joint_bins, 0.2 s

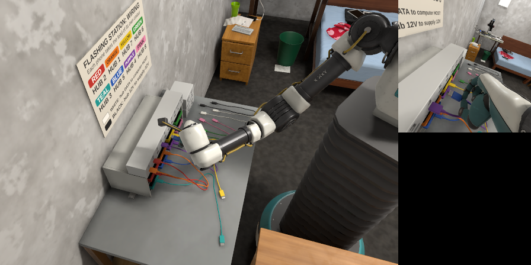R joints 35 17 59 -26 -112 140, 451 -507 946, 16 -31 -94, -88 -47 1, 0, tips 18 37 107, 20 52 109, 7 45 63, -10 43 56, -22 42 51. Torso joints 438. Base. Camera 865 12 1768, -45 -47 -76, -72 69 0

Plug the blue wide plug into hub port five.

127 128 129 128 127 128 0 128 128 128 128 128 128 128 128 128 128 128 128 128 128 128 128 128 128 128
